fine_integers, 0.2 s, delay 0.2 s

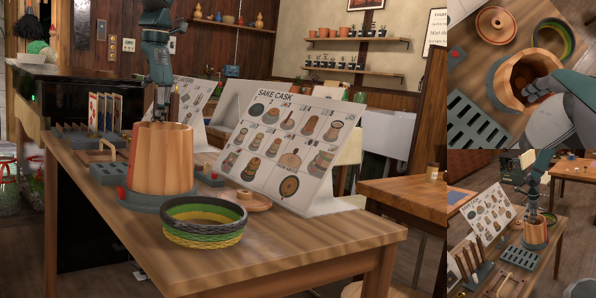R 444 303 227, -20 57 -80, 26 -76 -60, 96, tips 15 -12 123, 22 106 124, 4 106 125. Base. Camera 360 -691 323, 26 94 -20, 96 -25 9
44407,30287,22680,-24688,-4071,1396,9600,1508,-1176,12314,2151,10568,12382,434,10612,12510,0,0,0

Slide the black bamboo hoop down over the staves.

44324,28536,24406,-24835,-3004,1099,7396,1508,424,12414,2151,8868,12482,435,9372,12510,1,0,0
